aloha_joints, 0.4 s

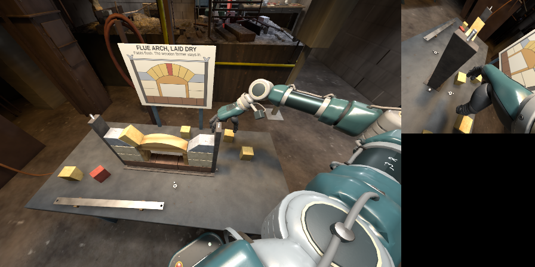R joints 84 91 -89 109 114 -57 -47, 435 -333 239, 1 0 -100, 56 83 1, 81, tips 15 -1 124, 24 95 126, 6 95 126, -10 40 66, -21 39 60. Torso joints 683. Base. Camera 121 -43 682, 58 -32 -75, -48 -88 0
[1.467, 1.580, -1.551, 1.899, 1.995, -0.997, -0.813, 0.85, 0.015, -0.001, 0.124, 0.024, 0.095, 0.126, 0.006, 0.095, 0.126, -0.010, 0.040, 0.066, -0.021, 0.039, 0.060, 0.683, 0.000, 0.000, 0.000]

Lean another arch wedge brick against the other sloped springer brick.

[1.341, 1.701, -1.666, 1.755, 2.176, -0.926, -1.233, 0.85, 0.015, -0.001, 0.124, 0.024, 0.096, 0.126, 0.006, 0.094, 0.126, -0.010, 0.040, 0.066, -0.021, 0.039, 0.059, 0.683, 0.000, 0.000, 0.000]
